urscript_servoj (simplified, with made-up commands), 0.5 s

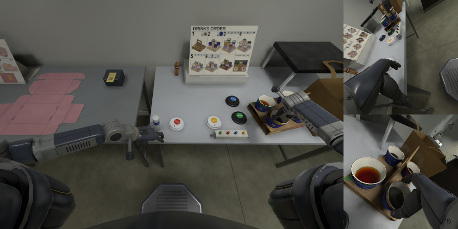R joints 72 72 -102 64 39 -59 82, 499 -594 108, 2 0 -100, 36 -93 1, 81, tips 15 0 124, 24 95 125, 6 96 125, -10 43 56, -22 41 51. L joints 64 66 -123 110 62 -34 -12, 353 102 84, -1 0 -100, -40 92 0, 96, tips 15 12 123, 23 -105 124, 6 -106 126, -10 -40 66, -22 -39 59. Torso joints 671. Base. Head 0 56. Camera 104 -1 720, 56 0 -83, 0 -100 0
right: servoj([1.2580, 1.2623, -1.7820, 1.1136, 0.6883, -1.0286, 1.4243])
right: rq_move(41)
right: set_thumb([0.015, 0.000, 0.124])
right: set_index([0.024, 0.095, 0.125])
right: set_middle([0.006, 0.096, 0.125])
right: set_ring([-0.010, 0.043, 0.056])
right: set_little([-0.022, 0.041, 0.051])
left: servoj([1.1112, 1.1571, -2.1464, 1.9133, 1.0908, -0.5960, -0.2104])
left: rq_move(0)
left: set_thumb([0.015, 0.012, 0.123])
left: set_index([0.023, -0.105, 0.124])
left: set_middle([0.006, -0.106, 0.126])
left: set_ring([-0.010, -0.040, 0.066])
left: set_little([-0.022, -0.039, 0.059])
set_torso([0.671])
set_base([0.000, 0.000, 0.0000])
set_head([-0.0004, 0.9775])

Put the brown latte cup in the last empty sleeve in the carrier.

right: servoj([1.2582, 1.2614, -1.7827, 1.1142, 0.6875, -1.0283, 1.4257])
right: rq_move(0)
right: set_thumb([0.015, -0.013, 0.123])
right: set_index([0.024, 0.105, 0.124])
right: set_middle([0.006, 0.107, 0.125])
right: set_ring([-0.010, 0.042, 0.060])
right: set_little([-0.022, 0.041, 0.054])
left: set_thumb([0.015, 0.012, 0.124])
left: set_index([0.023, -0.105, 0.125])
left: set_little([-0.021, -0.039, 0.059])
